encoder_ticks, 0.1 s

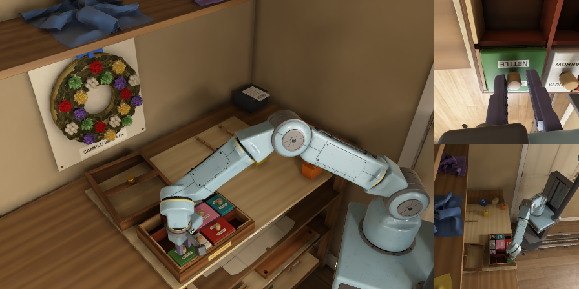R joints -21 54 18 73 -36 66 39, 606 316 90, 0 0 -100, -26 -97 0, 22. Torso joints 531. Camera 243 956 1015, 29 -74 -60, -93 -37 0
1813,2658,2251,2880,1643,2795,2489,22,531

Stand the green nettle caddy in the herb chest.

1813,2658,2251,2880,1643,2795,2489,28,531
